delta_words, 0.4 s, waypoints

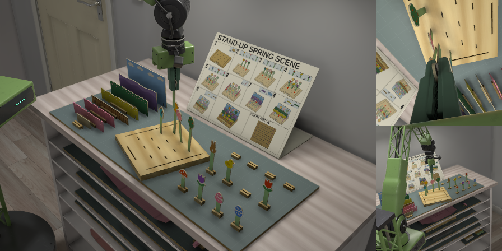R -35 591 1127, 1 100 0, -90 1 -44, 2. Base. Camera 806, 1 53 85, 100 -1 0

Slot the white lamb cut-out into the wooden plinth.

R left 22 down 88 away 11 tipaway 0 close 2 B500500500
